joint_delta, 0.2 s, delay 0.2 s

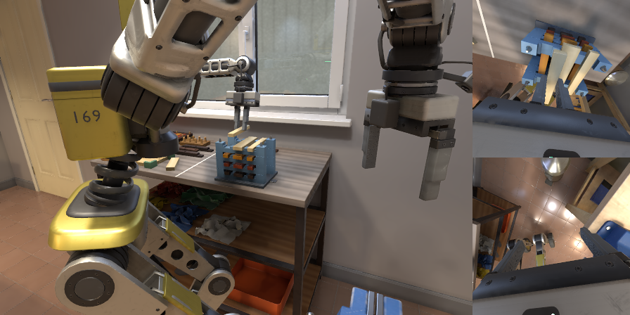R joints -33 131 29 112 -61 69 -141, 398 -284 231, 0 0 -100, 0 -100 0, 110. L joints 86 86 -83 123 -74 93 89, 297 319 183, -16 -20 -97, 79 -62 0, 18. Torso joints 301. Base. Camera 86 -614 402, 19 93 -33, 98 -21 -4

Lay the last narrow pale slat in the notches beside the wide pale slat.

L471546481517476468457482 B500500500
